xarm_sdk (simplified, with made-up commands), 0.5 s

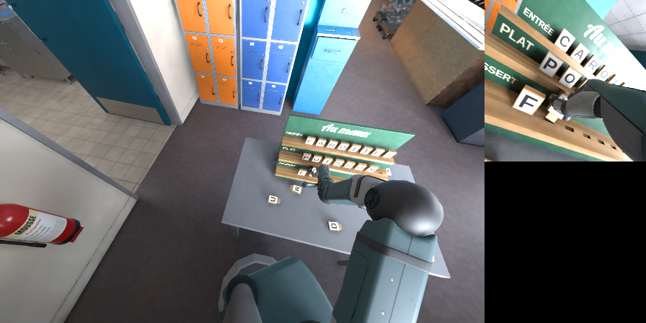R 470 482 62, 16 31 -94, 71 62 33, 0, tips 52 59 112, 21 42 64, 4 51 119. Base. Head 70 58. Camera -36 238 828, 18 50 -84, 94 -34 0
arm.set_servo_cartesian([470.3, 482.3, 62.2, 160.7, -6.8, 133.3])
arm.set_gripper_position(0)
arm.move_thumb(52.2, 58.7, 111.8)
arm.move_index(20.5, 41.8, 63.9)
arm.move_middle(4.0, 50.6, 119.3)
base.move(0.0, 0.0, 0.0)
head.move(69.9, 57.6)

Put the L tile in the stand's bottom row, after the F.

arm.set_servo_cartesian([468.1, 478.3, 57.9, 150.9, -5.9, 135.2])
arm.set_gripper_position(2)
arm.move_thumb(46.6, 62.1, 111.5)
arm.move_index(20.5, 41.8, 64.0)
arm.move_middle(4.5, 48.7, 118.5)
base.move(0.1, 0.0, 0.0)
head.move(69.8, 57.6)
